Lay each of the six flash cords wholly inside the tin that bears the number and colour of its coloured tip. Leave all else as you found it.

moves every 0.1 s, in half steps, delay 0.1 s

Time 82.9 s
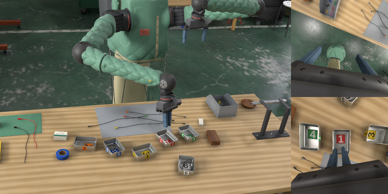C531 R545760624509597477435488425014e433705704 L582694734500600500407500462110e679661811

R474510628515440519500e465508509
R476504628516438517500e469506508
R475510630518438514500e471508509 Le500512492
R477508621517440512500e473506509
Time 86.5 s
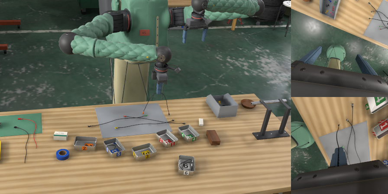C531 R535742670500600500515500401002e415696710 L582695734500600500407500462110e679661811

R483466488500520500500
R474458478500532500500
R461452467500548500500
R448452455500562500500e485484508
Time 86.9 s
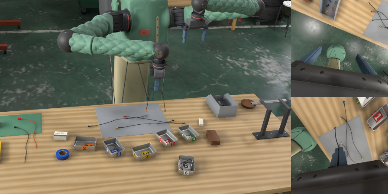C531 R529735666500600500492500400002e412693711 L582694734500600500407500462110e679661811

R435464444500578500500e482488509
R424480434498590500500e478496510
R416494428498598500500e476506510
R416496428500600500500e480504509
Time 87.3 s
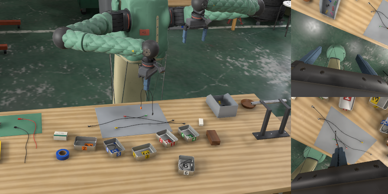C531 R514730652500600500435500424002e405691715 L582694734500600500407500462110e679661811

R416496426500602500500e487504505
R418494428499600502500e493502504
R416496428499602502500e498504500
R414496427498602500500e498504500
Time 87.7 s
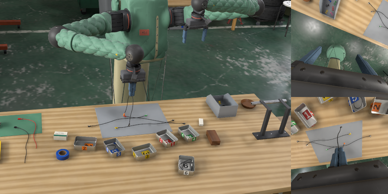C531 R498730638500600500402500479002e401691717 L582695734500600500407500462110e679661811

R413496425498602500500e505502497
R416496428498600500500e511506493
R416498428498602500500e515504492
R416496426498602500500e522502488
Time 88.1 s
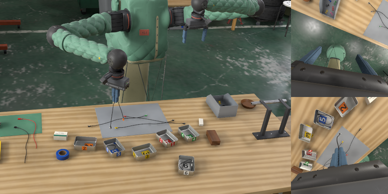C531 R477730619500600500420500560002e398691718 L582694734500600500407500462110e679661811

R419496430498598500500e531502482
R421496431498598500500e538500478
R429496437498588500500
R439494447498574500500
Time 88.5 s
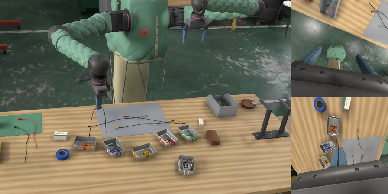C531 R462731606500600501470500595002e400690717 L582695734500600500407500462110e679661811

R451494459499560502500
R466496471499544502500
R479496483498528500500
R488496493498516500500
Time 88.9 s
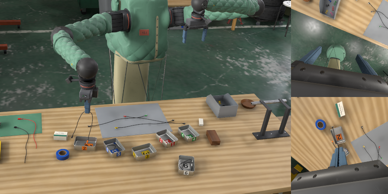C531 R452730597500600500510500599002e405690715 L582695734500600500407500462110e679661811

R496496499
hold
hold
hold
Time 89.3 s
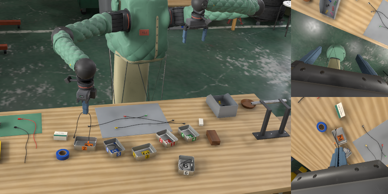C531 R451730596500600500515500599002e405690715 L582694734500600500407500462110e679661811

R503494503500500500500
hold
R501496504
hold
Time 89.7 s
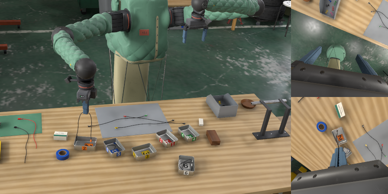C531 R451730596500600500515500599002e405690715 L582695734500600500407500462110e679661811

hold
hold
hold
hold
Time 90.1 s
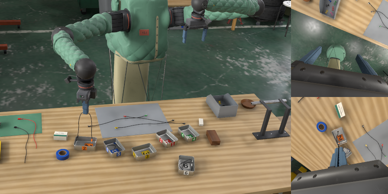C531 R451730596500600500515500599002e405691715 L582694734500600500407500462110e679661811

hold
hold
hold
hold
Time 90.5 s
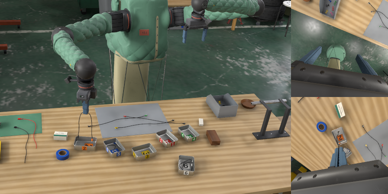C531 R451730596500600500515500599002e405691715 L582694734500600500407500462110e679661811

hold
R501508504
R501522504
R501538506e516520490
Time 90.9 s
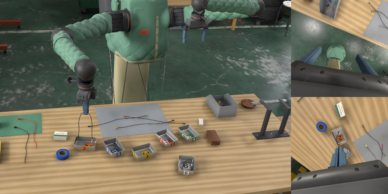C531 R451732596500600500515500599002e405691715 L582694734500600500407500462110e679661811

R501546506500494500500e516520490
R501542506500470500500e516524490
R501526506500440500500e518522489
R501510504500414500500e522516488
